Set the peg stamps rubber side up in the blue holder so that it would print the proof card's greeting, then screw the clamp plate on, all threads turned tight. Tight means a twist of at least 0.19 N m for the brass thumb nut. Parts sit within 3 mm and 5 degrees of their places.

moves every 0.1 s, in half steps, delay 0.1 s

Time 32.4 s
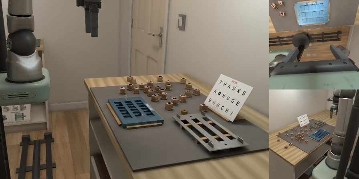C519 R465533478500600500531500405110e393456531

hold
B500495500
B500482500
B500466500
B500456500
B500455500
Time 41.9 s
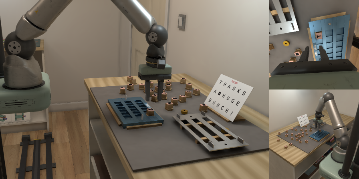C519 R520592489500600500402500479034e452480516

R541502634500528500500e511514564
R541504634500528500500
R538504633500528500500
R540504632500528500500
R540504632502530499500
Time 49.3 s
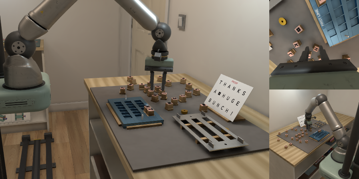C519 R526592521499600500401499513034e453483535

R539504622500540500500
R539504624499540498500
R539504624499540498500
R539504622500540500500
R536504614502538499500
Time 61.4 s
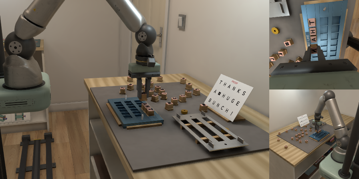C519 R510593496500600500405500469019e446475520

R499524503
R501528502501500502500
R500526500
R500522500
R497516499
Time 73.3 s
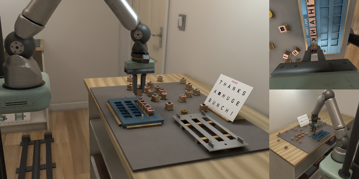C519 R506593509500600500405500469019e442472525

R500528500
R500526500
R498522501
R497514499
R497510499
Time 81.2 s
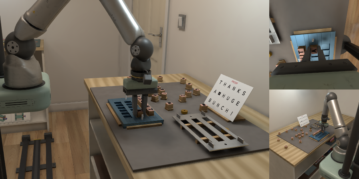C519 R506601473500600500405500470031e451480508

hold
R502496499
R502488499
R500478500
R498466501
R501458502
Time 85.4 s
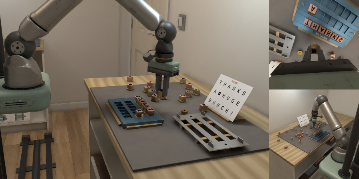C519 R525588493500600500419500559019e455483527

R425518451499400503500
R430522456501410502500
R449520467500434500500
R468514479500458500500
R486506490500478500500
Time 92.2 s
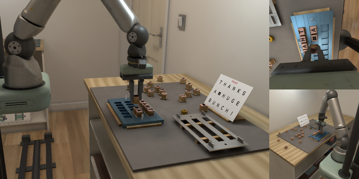C519 R502592486500600500404500471019e442472516

hold
hold
R502508499498502501500
R502518499
R502524499
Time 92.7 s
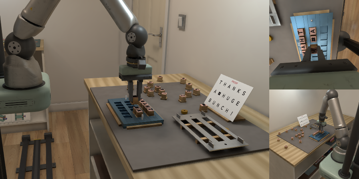C519 R502593486500600500405500469019e443473516

R500526500
R500526500
R500522500
R500516500
R497510499
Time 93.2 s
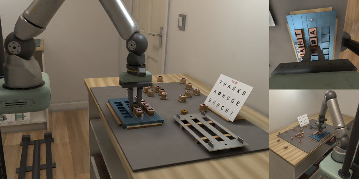C519 R502600486500600500405500469019e447476515

hold
hold
hold
R500500500500500500512
hold
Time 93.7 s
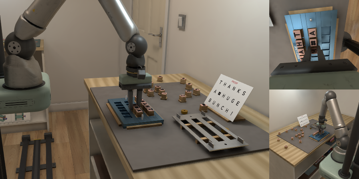C519 R502601486500600500405500469021e447476515

hold
hold
R500494500
R500484500
R500472500
R500460500
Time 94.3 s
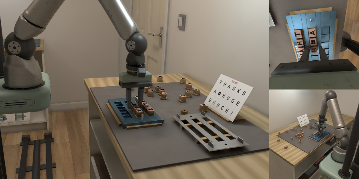C519 R502599486500600500405500469031e446475515

R501460508500498500500
R504476520501496502500
R511490545501490502503
R517498576500482500500
R522500604499478498500
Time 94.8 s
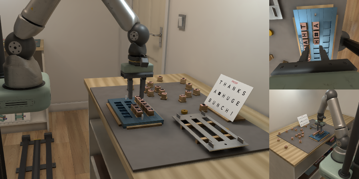C519 R504592493499600500407499464034e442472518

R527502619500474500500
R529502623500472500500
R529502625500472500500
R527502626500472500500
R527504626500474500500
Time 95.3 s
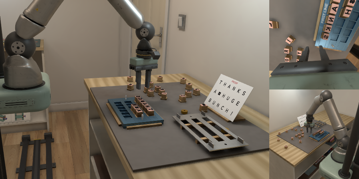C519 R511592526500600499419499442034e443473530

R527504626502474499500
R530504627502472499500
R527504619500472500500
R525504612500474500500
R520502590502480499500
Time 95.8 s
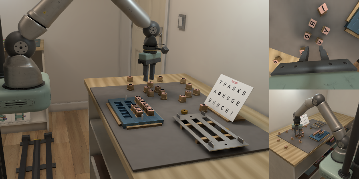C519 R519593560500600499436499423034e447480544

R514502561502488499500
R508502531500494500500
R503500514
hold
hold
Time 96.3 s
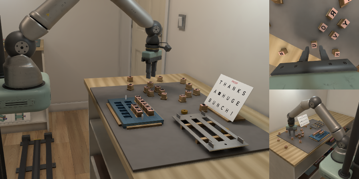C519 R522593572500600499443499418034e450485550

hold
R499512498
R499524498
R500534500502500499500
R500538500
R500534500
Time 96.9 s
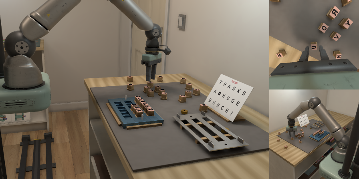C519 R522598571500600500443500418034e451486550

R500524500
R500512500
R500504500500500500466
hold
hold
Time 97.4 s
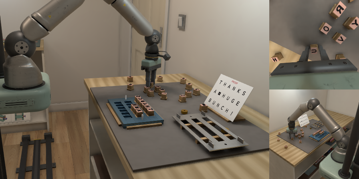C519 R521603571500600500443500418034e453489551

hold
hold
hold
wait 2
R500498500
R499488498
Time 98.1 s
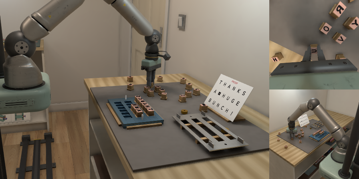C519 R522603571500600500443500418019e453489551

R498474494500502500500
R494452477500506500500
R488434451500512500500
R479438418500518500500
R470454392498524501500
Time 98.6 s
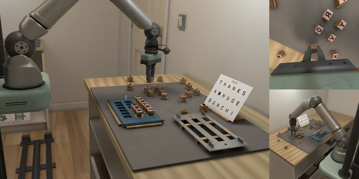C519 R521596568500600500440501420019e448482547

R467476376498530501500
R465494370500532500500
R465506370501530502500
R464510369501530502500
R465514370500530500500
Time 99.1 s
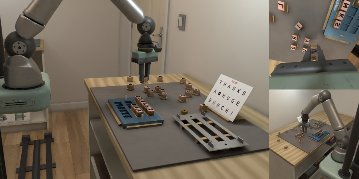C519 R511588533500600500420501440019e440472534

R466516372498530501500
R468514378498530501500
R471512389500526500500
R479508418500518500500
R485506450500512500500
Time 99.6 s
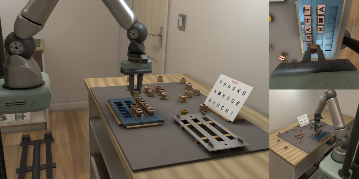C519 R502591499500600500407500464019e440471522

R492504477498506501500
hold
hold
hold
R503508501
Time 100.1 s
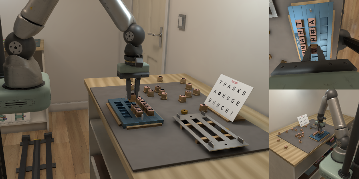C519 R500592492500600500405500469019e440471519

R503516501
R501524502
R498526501500502500500
R500526500
R502522499
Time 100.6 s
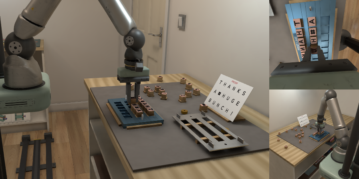C519 R500597493500600500405500470019e443473519

R500514500
R498510501
R498506501
hold
R500500500
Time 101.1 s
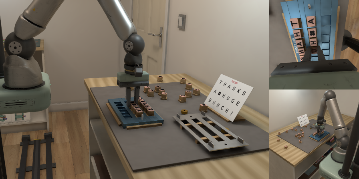C519 R500601493500600500405500470019e445475519

hold
R500500500501500502512
hold
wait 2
R500498500
R500488500
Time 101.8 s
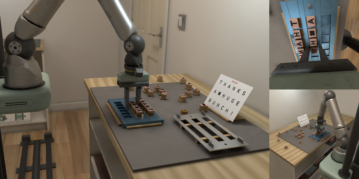C519 R500601493499600500405499470031e446475519

R500476500
R500464500
R501458502
R509468514497496499500
R518486530495494497503
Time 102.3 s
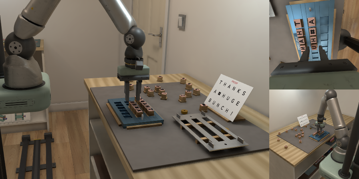C519 R500594493499600500405499470031e441472519

R538496557493490498500
R555500581491484497500e516512541
R565500600488480496500
R570500607487478494500
R573500611487478492500
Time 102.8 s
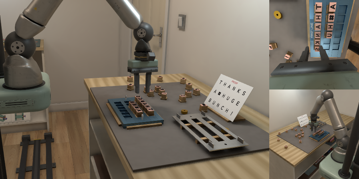C519 R511592510503600492409499459034e443473529

R572500609489480491500
R572500609489480491500
R573502611489478491500
R573504611489478491500
R572502609490478491500
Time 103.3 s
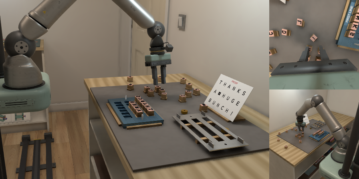C519 R532592540512598482419500441034e450483548

R573502611490478489500
R574502612490478489500
R575502612490478489500
R574502608492478488500
R568502604494480487500
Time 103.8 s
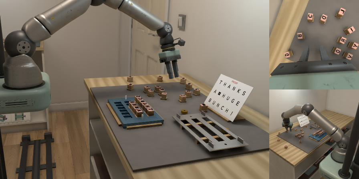C519 R552592571525594476433499426034e457501563

R563502595494482489500
R546502569496486493500
R529500541498492494500
R515496518499496496500
hold
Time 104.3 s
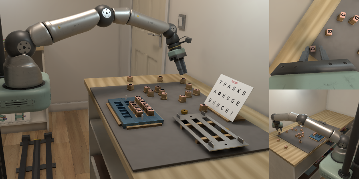C519 R566593592536590476444500417034e464523570

hold
hold
R500512500
R500524500
R500534500
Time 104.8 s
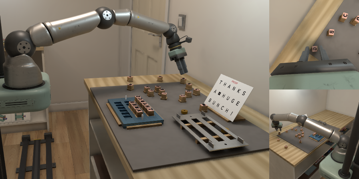C519 R567593593537590476445500417034e464525570

R499536498
R500532500
R500522500
R500512500
R500504500500500500466
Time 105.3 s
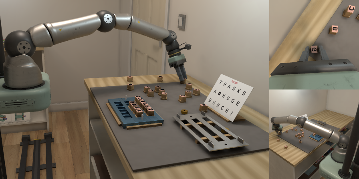C519 R567602593536590476445500417034e465528571

hold
hold
hold
hold
R500490500
R499476496500502500500
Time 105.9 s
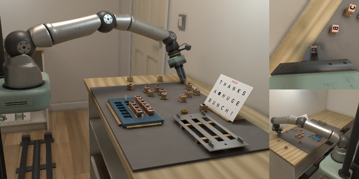C519 R567602593536590476445500417019e465529571

R488454483500504500500
R473438465500508500500
R454436437500512500500
R439450413500518500500
R428470400500520500500
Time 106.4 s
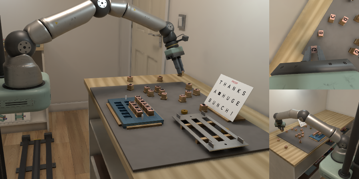C519 R561590585536590474440500420019e459512570

R425490395501522502500
R423500391499522503500
R422500393498522501500
R422500393500522500500
R422500393501522502500
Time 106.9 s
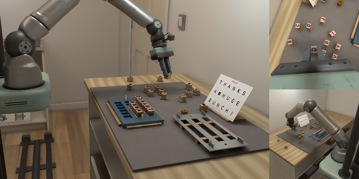C519 R541586557530590468426501433019e445488564

R424500393499524503500
R425500395498524501500
R425502395498522501500
R422500393500522500500
R422500393500522500500
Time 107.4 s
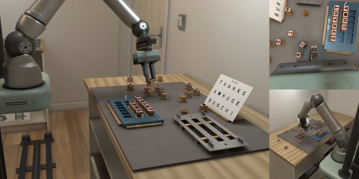C519 R519586527522590462413501450019e436477556

R426500398501520502500
R436500410499518503500
R447502425498516501500
R465510453500510500500
R484520476500506500500
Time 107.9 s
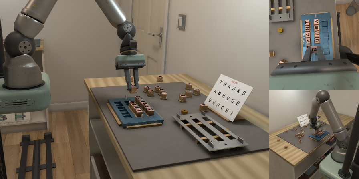C519 R500587500515590459405501468019e431470548

R495524491
R497522499
R498512501
hold
hold
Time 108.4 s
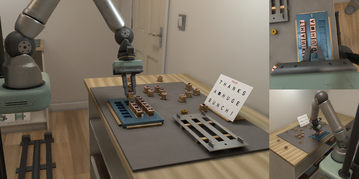C519 R498591498514590458405500469019e434472549

hold
R502508499
R502518499
R500524500503500501500
R498526501
R500526500
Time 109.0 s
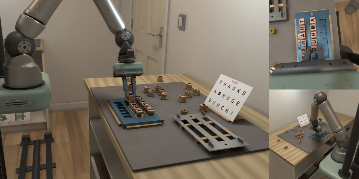C519 R498595498514590459405500469019e436474549

R500522500
R497516499
R497510499
hold
hold
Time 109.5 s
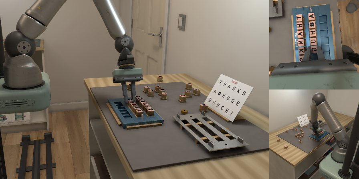C519 R498600498514590460405500469019e440476549

R500500500500500500512
hold
hold
hold
hold
R500490500
